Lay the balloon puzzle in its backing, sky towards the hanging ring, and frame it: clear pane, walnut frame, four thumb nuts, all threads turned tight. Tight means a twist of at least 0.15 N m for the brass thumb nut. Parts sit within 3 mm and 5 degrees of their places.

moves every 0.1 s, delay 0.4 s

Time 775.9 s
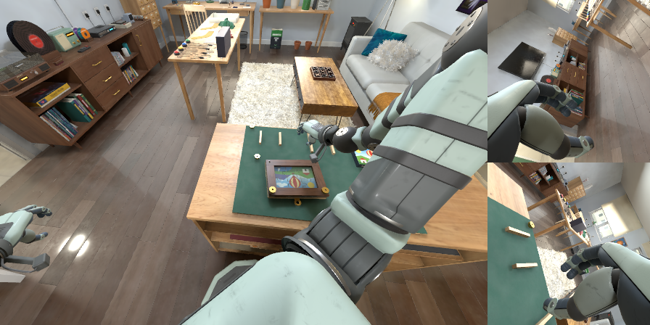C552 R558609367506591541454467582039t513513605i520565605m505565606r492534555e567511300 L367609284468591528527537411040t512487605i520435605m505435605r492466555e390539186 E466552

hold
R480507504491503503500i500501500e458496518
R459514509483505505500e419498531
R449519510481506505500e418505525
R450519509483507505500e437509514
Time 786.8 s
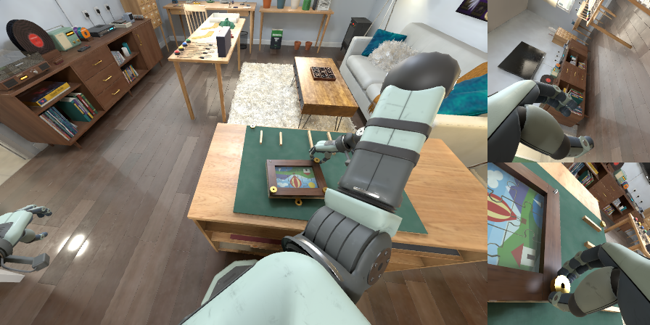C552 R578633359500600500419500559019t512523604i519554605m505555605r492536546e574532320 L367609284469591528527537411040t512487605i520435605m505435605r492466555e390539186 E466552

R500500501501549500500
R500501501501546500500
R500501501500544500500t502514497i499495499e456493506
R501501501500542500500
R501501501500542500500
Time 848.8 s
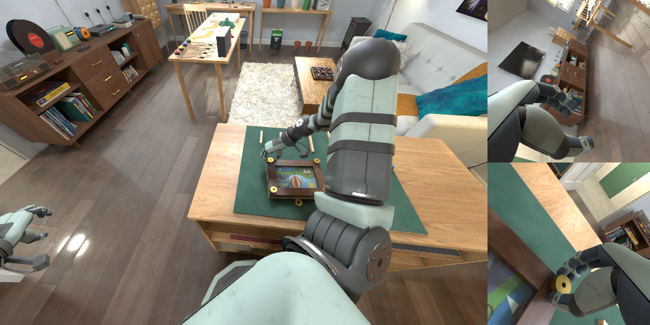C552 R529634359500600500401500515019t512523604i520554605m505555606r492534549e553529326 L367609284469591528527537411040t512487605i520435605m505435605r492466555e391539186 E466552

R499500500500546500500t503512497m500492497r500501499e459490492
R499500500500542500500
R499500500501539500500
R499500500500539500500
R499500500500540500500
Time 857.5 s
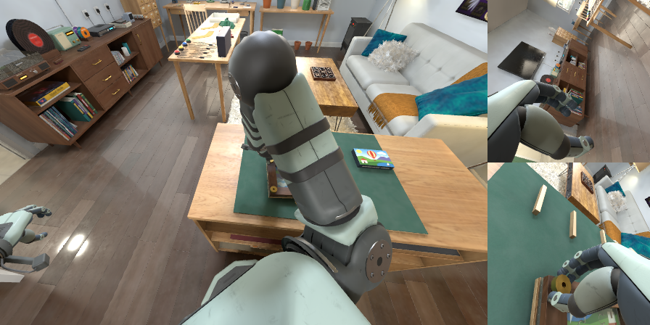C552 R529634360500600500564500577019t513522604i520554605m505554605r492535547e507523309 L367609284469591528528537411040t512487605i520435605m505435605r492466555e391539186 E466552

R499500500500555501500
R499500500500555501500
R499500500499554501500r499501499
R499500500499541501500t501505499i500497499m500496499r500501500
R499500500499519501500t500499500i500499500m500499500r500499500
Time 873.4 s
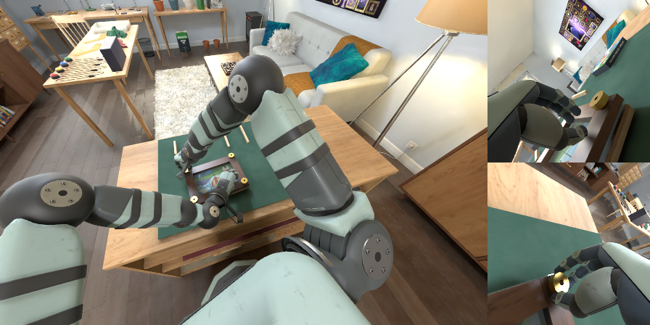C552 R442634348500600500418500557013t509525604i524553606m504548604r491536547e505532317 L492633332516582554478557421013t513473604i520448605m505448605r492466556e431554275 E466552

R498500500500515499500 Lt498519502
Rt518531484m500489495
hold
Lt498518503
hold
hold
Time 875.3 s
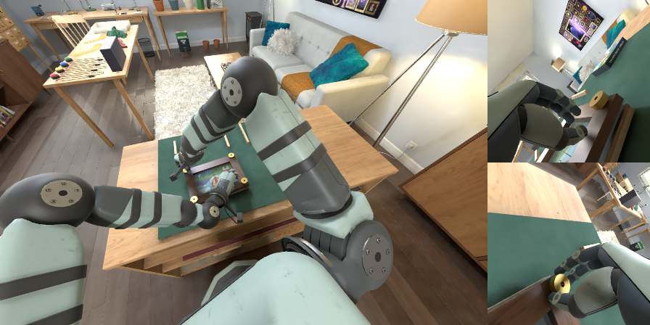C552 R442633348500600500428500569019t511521604i524553606m505552605r491536547e502532315 L492633333516582554478557421012t513472604i520448605m505448605r492466556e431554275 E466552

Rt502495499i498508499m500508500r500499504
Rt502492499i498510499m500510500r500497505
Rt501494500i498507499m500508500r500498506
Rt500498501i498504500r500499505
Rr500500504 Lt497519501
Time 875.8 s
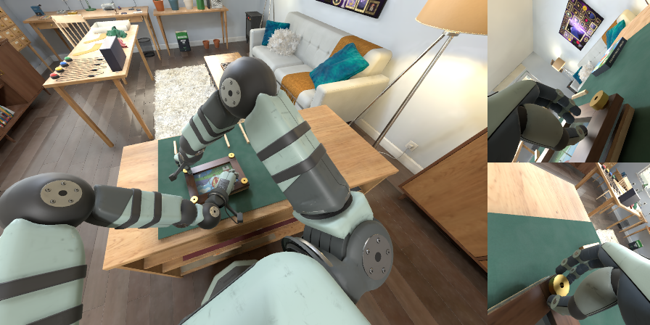C552 R441633348500600500428500570025t511518604i523557606m505556605r491536547e502532314 L492633332516582554478557421012t513472604i520448605m505448605r492466556e431554275 E466552

hold
Rt500501500
hold
hold
L499494499t497518503
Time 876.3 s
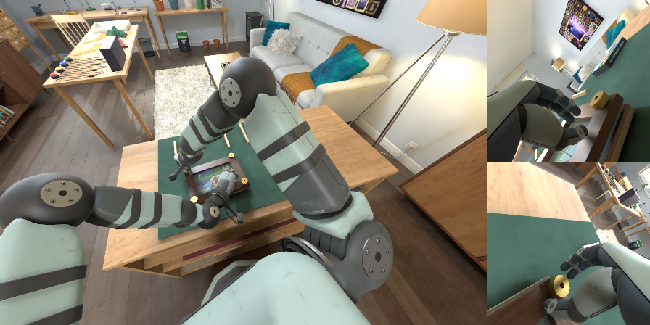C552 R441633348500600500428500570040t513512605i520565605m505565605r491534555e502532314 L492633332516582554478557421013t513473604i520448605m505448605r492466556e431554274 E466552

L498482498
L495474496500501500500t498512501e483484489
R501498498 L489471493500502500500t501494500e479481485
R500490498t499501500 L476481487500508500500t502486499e468486480
R500481499t499500500m501501500 L464491482500514500500t502486499e458493474
R503476498500499500500t500499500i500501500 L459499480501517500500t501491499
R510472496500497500500m500501500 L460505479501517500500t501495499
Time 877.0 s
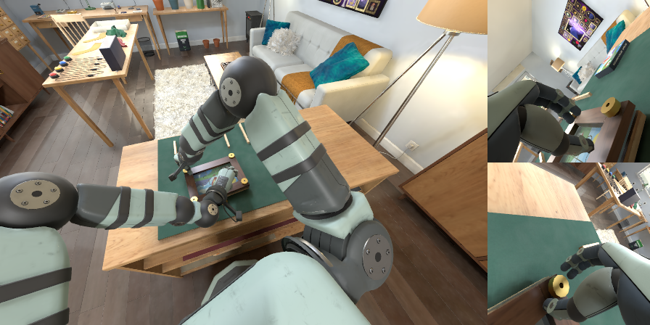C552 R442633347500600500428500570040t513513604i520565605m505565605r491534555e502532313 L491626331516583554477556420029t510489606i520448605m505448605r492466556e427550271 E466552

R520475495503485499500m500501500 L471512484500513500500
R532484493506468498500 L486518492500507500500
R538492491508458498500e545491516 L497521498
R539495491509454500500 L501519500
R538496491508453501500 L501515500500500500500
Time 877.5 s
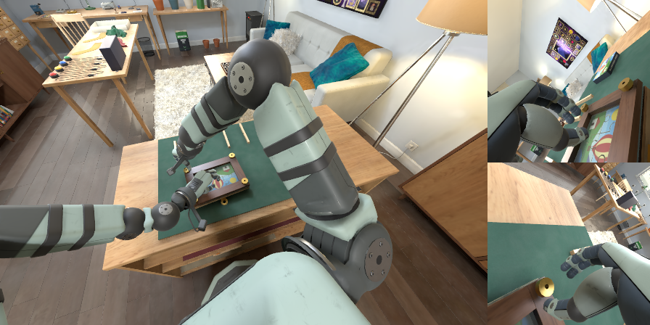C552 R444624347500600500427500568040t513513604i520566605m506566605r491534555e508524311 L474622323528583549459556428015t512475605i520448605m505448605r492466556e409546258 E466552

R538496491506453501500 L500512499
R537496491504452501500 L500508498
R537499492501452501500
R537501493499452499500 L500504500t500505501
R537503494498453496500 Lt500506502
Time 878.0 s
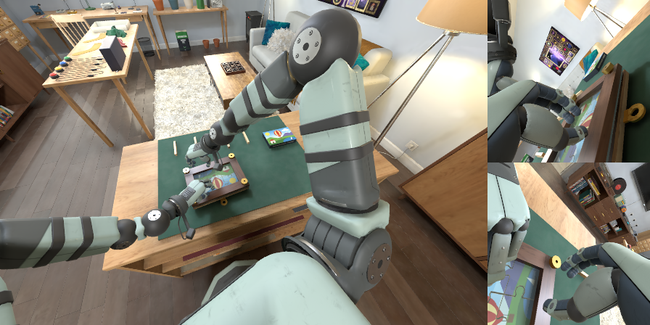C552 R462619343496599514400496501041t513512604i520566605m505567605r491534555e530520317 L470632321531583547455556431013t513473605i520448605m505448605r492466556e404555258 E466552

R537503493498453493500 Lt500508502
R535504493498453491500 Lt499509502
R534506492499453490500 Lt499510502
R534509492501454489500 Lt499511502
R525514494502466491500 Lt499512503
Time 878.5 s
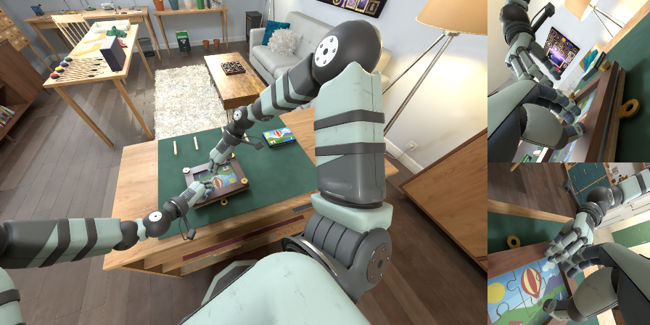C552 R481618338485599507437495423041t513512604i520566605m505567605r491534555e539524322 L469634321531582547455557431008t513468603i520448605m505448605r492466556e404557259 E466552

R512520496501483495500 L500503498t499513503
R505518498501494498500
R502508500 Lt499515503
Lt499515503
R500499499500500500500 Lt499516503
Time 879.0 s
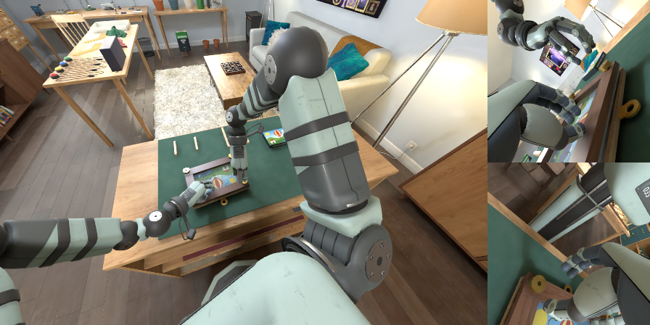C552 R500623335498600500511500401041t513512604i520566605m505567605r491534555e518525318 L470633321532582547455557431009t513469603i520448605m505448605r492466556e405557259 E466552

hold
R499504499 Lt499517502
R499509497
R499513497 Lt499518502
R499515498 Lt499518502
R500511499 Lt499519502
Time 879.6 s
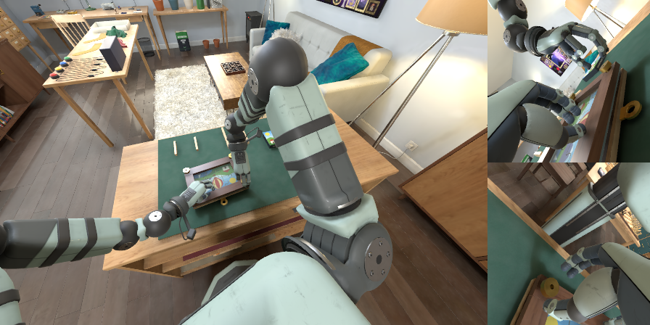C552 R501628334500600500517500401041t513512604i520566605m505567605r491534555e514527318 L470633321532582548455557431010t513470604i520448605m505448605r492466556e404557259 E466552

hold
R500500499 Lt499520502
Rt500501500m500499500
Rt500504500i500496500m500496500
Rt500505500i500495500m500495500 Lt499520503
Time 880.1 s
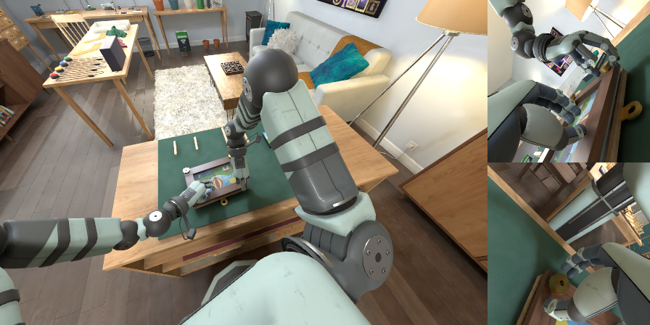C552 R500634334500600500516500401041t513512604i520566605m505567605r491534555e511531319 L470633321532582548455557431011t513471604i520448605m505448605r492466556e404557259 E466552

Rt500505500i500495500m500495500
Rt500504500i500495500m500495500 Lt499521503
Rt500504500i500495500m500495500 Lt499521502
Rt500504500i500495500m500495500
Rt500504500i500495500m500500499
Rt500504500i500495500m500500499
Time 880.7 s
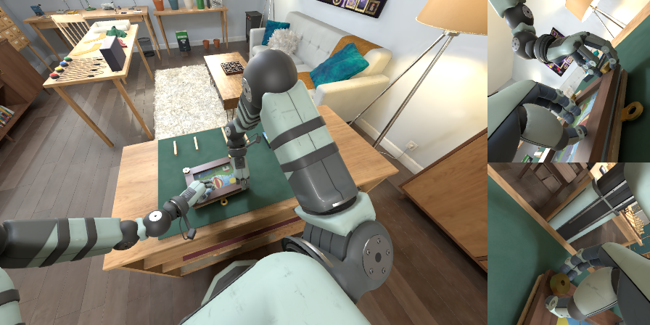C552 R500634334500600500516500401032t513517604i520561605m505561605r491534555e511531319 L470633321532582548455557431012t513472604i520448605m505448605r492466556e404557259 E466552

Rt500504500i500497500
Rt499500500i499498500 Lt499522501
Rt501513496i498492497m500494498r500500499
Rt502524491i498486495m499488496r500500497
R500500499t504532486i498482493m499485494
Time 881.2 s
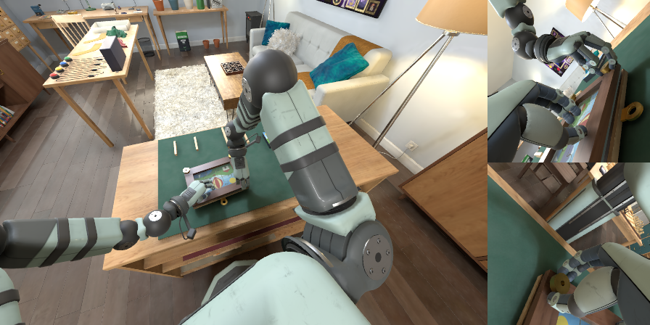C552 R500634334500600500516500401023t513522605i521556606m505560605r491534555e511531320 L470633321532582548455557431012t513472604i520448605m505448605r492466556e404557259 E466552

Ri498481493
Rt503523492i497484495m500493498r500500498 Lt499520502
Rt504524490r500500498 Lt499520502
Rt504522492i496485495m500495499r500500498
Rt504522492r500500498
Rr500501498
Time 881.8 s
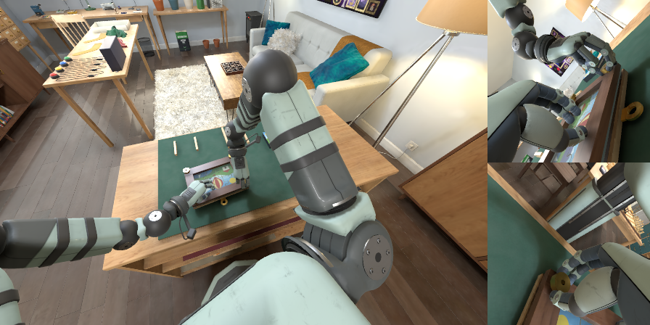C552 R500634334500600500516500401016t512525604i522555605m505553603r491534552e511531319 L470633321532582548455557431013t513473604i520448605m505448605r492466556e404557259 E466552

R500500499500507500500t505522492r500501498 Lt499519502
R500500499500518500500r500501498
R500500499500525500500t505523491m500494497
R500499499500527500500t506526489i497483494m500492497r500501499
R500500499501520500500t507529487i497481493m500491496
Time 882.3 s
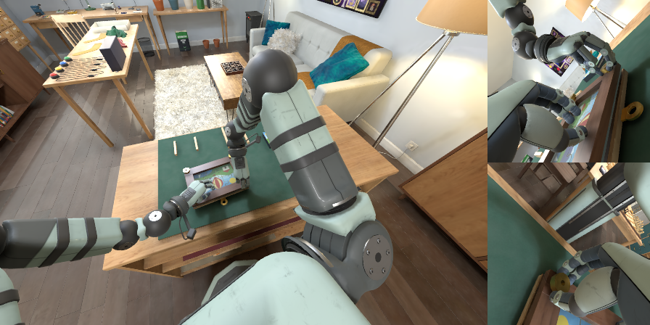C552 R500634334500600500515500401017t511524604i520555605m505553604r491534549e511531319 L470633321532582548455557431013t513473604i520448605m505448605r492466556e404557259 E466552

R500500498501509500500t508531486m500490496r500501499
Re507501502 Lt499518502
hold
Lt499518503
hold
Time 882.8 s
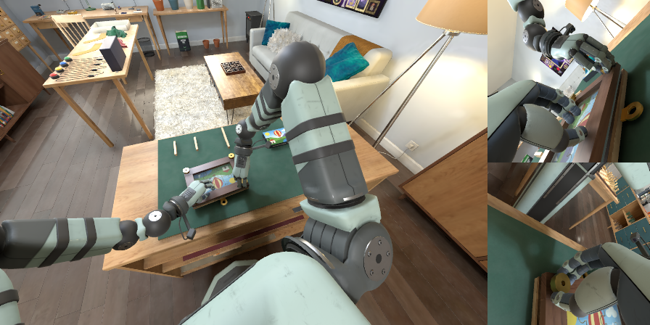C552 R500634334500600500477500403016t510525604i520554605m505553604r491536547e523530324 L470633321532582548455557431013t513473604i520448605m505448605r492466556e404557259 E466552

R500500499500506500500
R500500499500516500500t510531486
R500500499500522500500
R500500499500523500500
R500500499500517500500 Lt500518501
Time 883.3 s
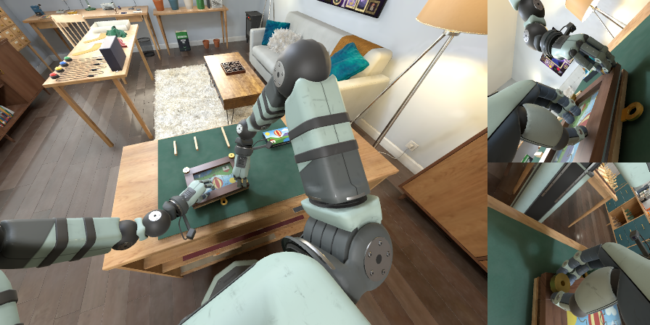C552 R500634334500600500475500403016t510525604i521554605m505553604r491536547e525529324 L470632321532582548455557431013t513473605i520448605m505448605r492466556e404556259 E466552

R500500499501508500500
Rt511531485i496481492
Lt500517501
hold
R500500499500507500500
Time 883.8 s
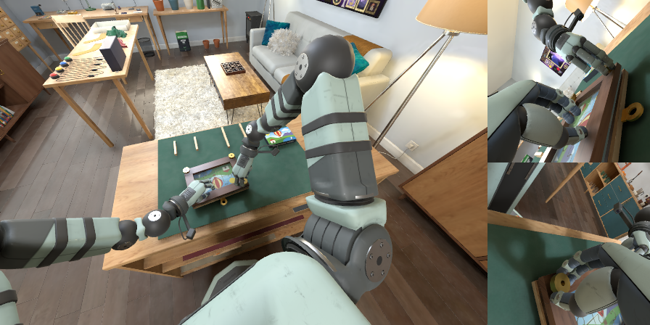C552 R500634334500600500444500417016t510525604i521554605m505553604r491536547e534528325 L470632321532582548455557431013t512473605i520448605m505448605r492466556e404556259 E466552

R500500499500518500500
R501500499500525500500
R501500499501527500500
R500500499501521500500 Lt499516502
hold
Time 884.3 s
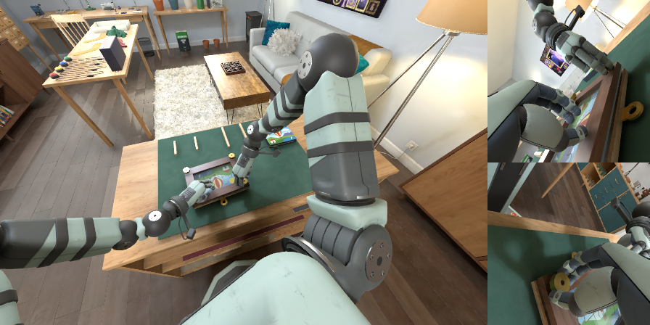C552 R500634334500600500437500422016t512524604i519555605m505552603r491536547e536528325 L470632321532582548455557431013t513473604i520448605m505448605r492466556e404556259 E466552

hold
hold
R500500500 Lt500515502
R500500500500503500500
R500500500500513500500
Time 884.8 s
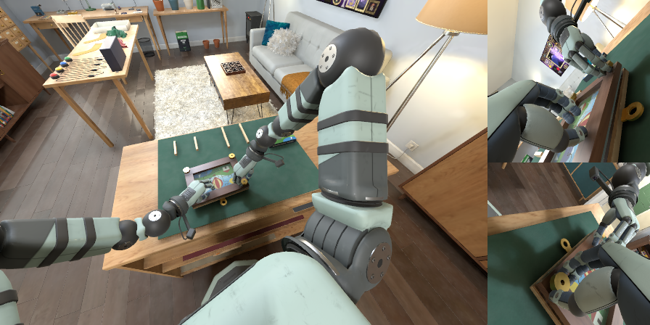C552 R500634334500600500416500446016t512525604i519555605m505552604r491536547e543526324 L469632321532582548455557431014t513474604i520448605m505448605r492466556e404556259 E466552

R500500500501523500500
R500500500501527500500
R500500499500525500500 Lt500514502
R500499500500516500500
hold
Lt500514503
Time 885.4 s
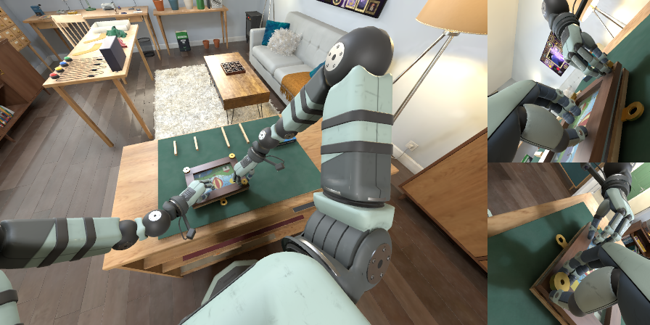C552 R501634334500600500408500462016t513525604i519555605m505552604r491536547e547525323 L470632321532582548455557431013t513474604i520448605m505448605r492466556e404556259 E466552

hold
R499500499501503500500
R499500499501513500500 Lt500514502
R499500500500522500500
R499500500500526500500
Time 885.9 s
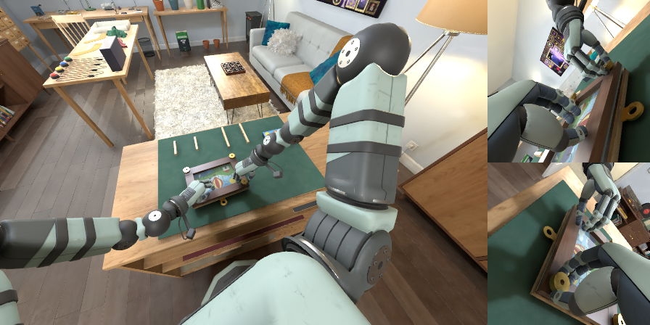C552 R501634334500600500401500485016t512525604i519555606m505552604r491536547e550524322 L469632321532582548455557431013t513473604i520448605m505448605r492466556e404556259 E466552

R499499499500525500500
R499499499500516500500
hold
R499499500
hold
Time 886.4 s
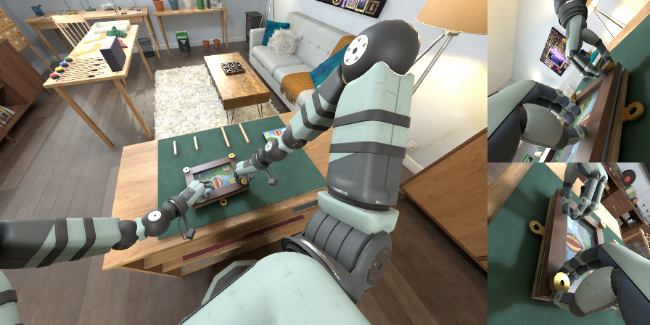C552 R501634334500600500401500516016t510525604i520555605m505552604r491536547e551523321 L469632321531582548455557431013t513473605i520448605m505448605r492466556e404556259 E466552

Rt510522492i498485495m500494497 Lt499515501
Rt503507498i499496499m500498499
Rt500499500i500501500m500501500
L500506499
Ri500501500m500501500
Rt501500500i500501500m500501500
Rt500498499i500503499m500504500 Lt499514502
Rt502493500i500506500m500508501r500499503
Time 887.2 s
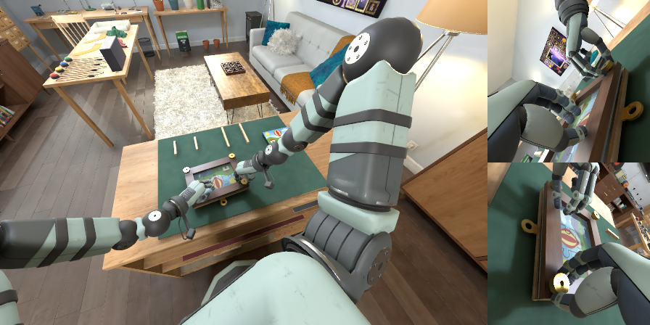C552 R501634334500600500403500525018t509523604i520556605m505553604r491536547e551522320 L469632321532582547455557431013t513473604i520448605m505448605r492466556e404556259 E466552

Rt503489500i500509500m500511501r500498505
R500500499t503492500i500506500r500498506 Lt499513503
Rt502497501i500503500m500504501r500499505
Rr500500504
hold
hold
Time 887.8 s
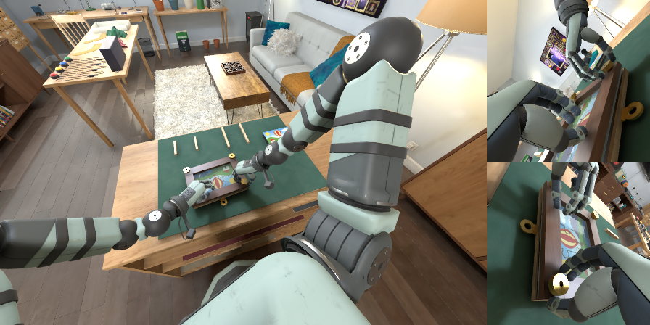C552 R500634334500600500403500525036t511514604i520564605m505562605r491534550e551522320 L470632321532582547455557431013t513473604i520448605m505448605r492466556e404556259 E466552

hold
Rm500501500
Lt499514501
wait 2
R500496500500478500500
R500491500500456500500 Lt499514502
R500490500500447500500
R500491499500447500500
R500494499500448500500
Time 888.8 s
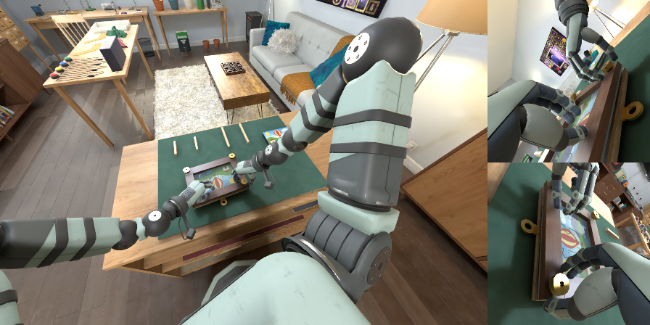C552 R501634334500600500403500525039t512513605i520565605m505565605r491534555e551522320 L469632321532582547455557431013t513473604i520448605m505448605r492466556e404556259 E466552

R500498499499447499500
R499500499499447499500
R499500499499447500500
R500499499499447500500
R500500499500451500500
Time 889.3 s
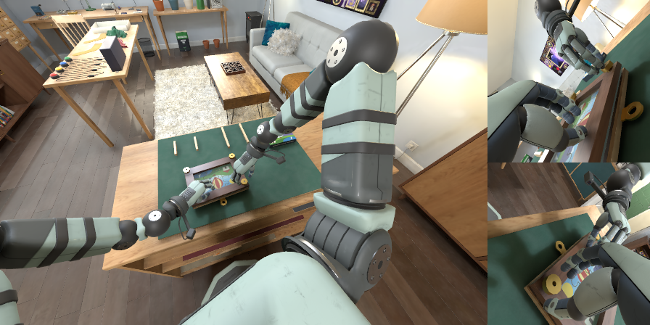C552 R501630334500600501421500438039t512513605i520565605m505565605r491534555e543524322 L469632321532582547455557431013t513473604i520448605m505448605r492466556e404556259 E466552

R500500499500470500500
hold
R501500499500499500500
hold
Lt499514503
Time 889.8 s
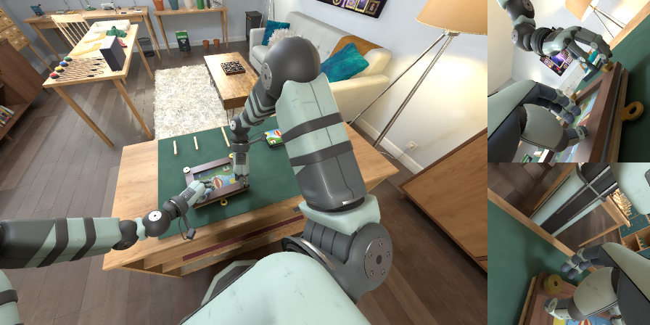C552 R500630334500600500508500400039t512513605i520565605m505565605r491534555e516528320 L470632321532582547455557431013t513473604i520448605m505448605r492466556e404556259 E466552

R501503498
R502507497
R502509497
R501509499
R501506500
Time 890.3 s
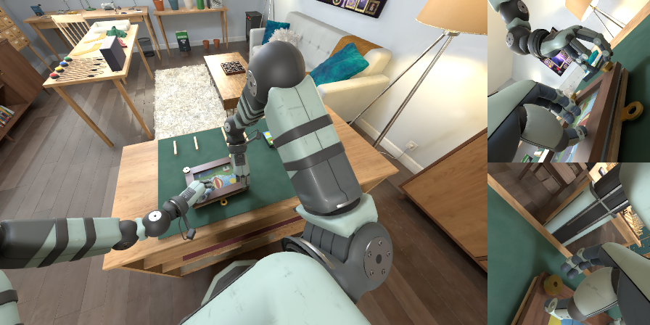C552 R500630334500600500517500401039t512513605i520565605m505565605r491534555e513528318 L470632321532582547455557431013t513473604i520448605m505448605r492466556e404556259 E466552

hold
Lt499515501
Rt500503500i500498500m500498500
Rt500506500i500495500m500495500
R500500499
